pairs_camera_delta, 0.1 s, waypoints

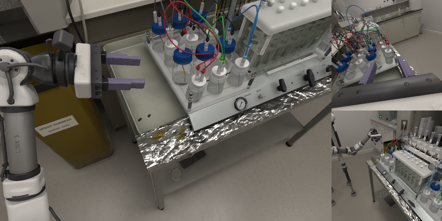R -63 -84 440, 95 -2 32, 21 82 -54, 58. Camera 1283, -1 -56 -83

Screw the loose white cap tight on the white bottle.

done
